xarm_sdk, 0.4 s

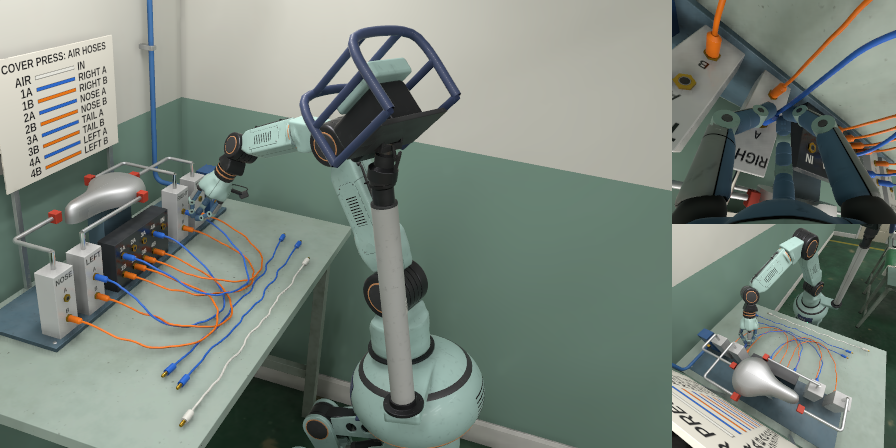R 588 -155 110, 49 8 -87, -18 98 0, 6, tips 0 -19 147, 6 3 148, -7 3 148. Base. Camera -206 1296 919, 23 -87 -44, -95 -30 10
arm.set_servo_cartesian([588.3, -155.3, 110.3, -179.7, 29.9, -169.7])
arm.set_gripper_position(36)
arm.move_thumb(0.0, -18.7, 147.0)
arm.move_index(6.5, 2.7, 148.0)
arm.move_middle(-6.6, 3.0, 148.1)
base.move(0.0, 0.0, 0.0)

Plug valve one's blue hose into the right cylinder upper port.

arm.set_servo_cartesian([595.5, -155.8, 110.4, -179.7, 29.8, -169.7])
arm.set_gripper_position(0)
arm.move_thumb(0.0, -12.7, 144.0)
arm.move_index(-5.5, -3.1, 142.1)
arm.move_middle(5.5, -2.7, 142.2)
